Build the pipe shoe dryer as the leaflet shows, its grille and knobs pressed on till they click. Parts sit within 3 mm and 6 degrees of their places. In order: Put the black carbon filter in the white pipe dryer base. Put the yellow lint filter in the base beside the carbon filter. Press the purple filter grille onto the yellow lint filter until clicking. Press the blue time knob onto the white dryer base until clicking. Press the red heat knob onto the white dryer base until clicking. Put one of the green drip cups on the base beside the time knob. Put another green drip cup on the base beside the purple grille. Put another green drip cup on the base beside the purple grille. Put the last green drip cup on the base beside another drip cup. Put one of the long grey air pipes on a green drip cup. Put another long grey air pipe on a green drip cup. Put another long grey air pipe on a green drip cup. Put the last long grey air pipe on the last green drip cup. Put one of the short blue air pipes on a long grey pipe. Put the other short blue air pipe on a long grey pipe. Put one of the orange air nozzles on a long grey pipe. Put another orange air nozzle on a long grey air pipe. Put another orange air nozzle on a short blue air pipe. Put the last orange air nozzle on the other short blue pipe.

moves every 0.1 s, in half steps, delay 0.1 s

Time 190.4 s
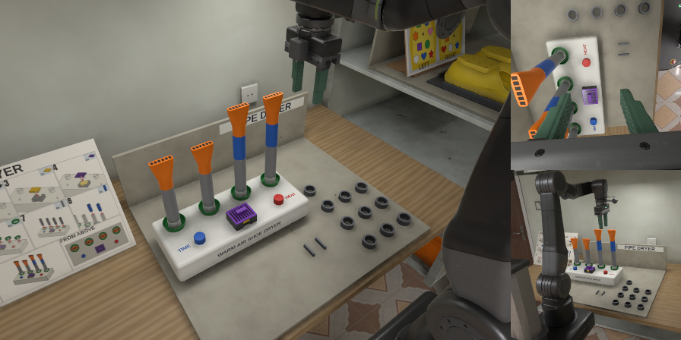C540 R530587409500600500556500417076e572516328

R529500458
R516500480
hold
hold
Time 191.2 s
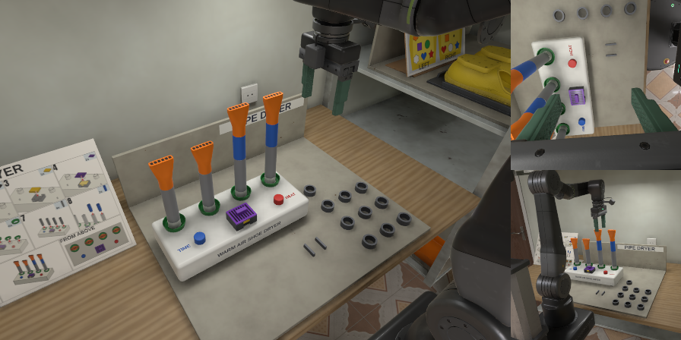C540 R534587404500600499556499417080e575515323

hold
hold
hold
hold
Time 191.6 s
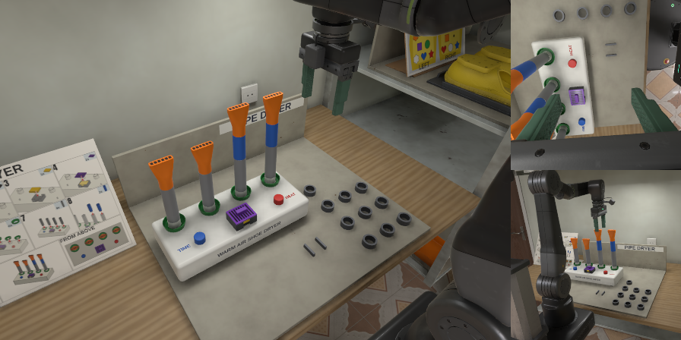C540 R534587404500600499556499417080e575515323

done
